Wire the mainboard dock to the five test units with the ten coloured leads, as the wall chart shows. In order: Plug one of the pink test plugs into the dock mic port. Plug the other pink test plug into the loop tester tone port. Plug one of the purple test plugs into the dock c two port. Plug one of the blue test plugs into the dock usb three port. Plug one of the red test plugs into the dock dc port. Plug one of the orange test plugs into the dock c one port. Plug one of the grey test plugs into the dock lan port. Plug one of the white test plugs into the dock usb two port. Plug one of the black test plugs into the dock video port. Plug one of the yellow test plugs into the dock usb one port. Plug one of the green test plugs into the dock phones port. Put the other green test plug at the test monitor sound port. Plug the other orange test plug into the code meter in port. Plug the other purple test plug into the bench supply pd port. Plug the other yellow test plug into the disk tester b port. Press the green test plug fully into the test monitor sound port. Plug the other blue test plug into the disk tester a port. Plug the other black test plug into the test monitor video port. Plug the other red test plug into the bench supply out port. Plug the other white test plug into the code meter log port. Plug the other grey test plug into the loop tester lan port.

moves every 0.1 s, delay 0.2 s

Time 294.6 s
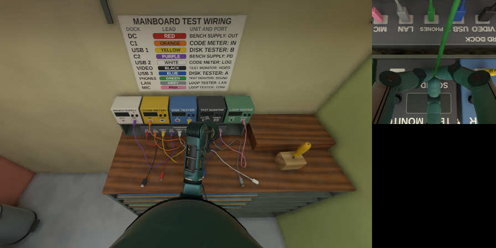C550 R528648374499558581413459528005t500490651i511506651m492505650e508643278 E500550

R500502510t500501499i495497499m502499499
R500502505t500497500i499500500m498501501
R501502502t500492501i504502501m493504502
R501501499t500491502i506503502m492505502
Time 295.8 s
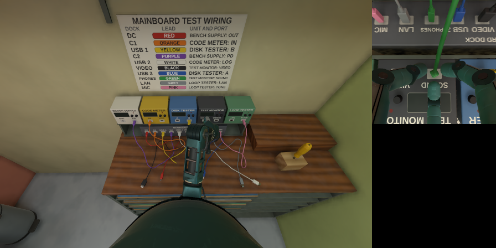C550 R528648371499558582413459528022t500480653i517510652m483510653e507644274 E500550

R502498500500500511500
R502499500500500514500
R502500500500500517500
R503501501500500518500
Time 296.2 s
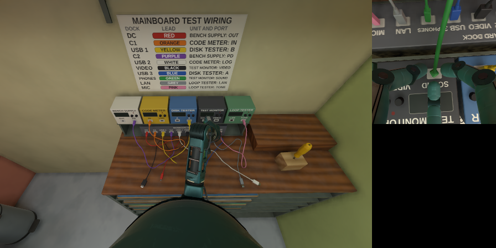C550 R528648371494557582417452528022t500481653i517510652m483510653e509643275 E500550

R503501500499500519500
R503501499499500519500
R502500500500500518500
R502501500500500518500
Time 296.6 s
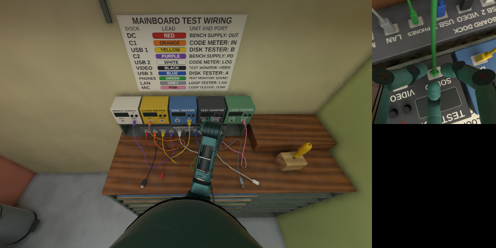C550 R529648371480554581432433528022t500481653i517510652m483510653e513642277 E500550

R502501500500500518500
R502502500500500519500
R502501500500500519500
R502501500500499518500
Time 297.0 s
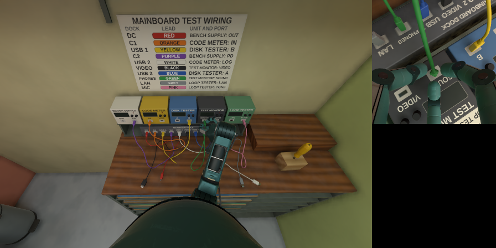C550 R529648371467548581451418529022t500481653i517510652m483510653e518641278 E500550

R502501501500499518500
R502502503500500517500
R502502503500500516500
R501502503500500513500
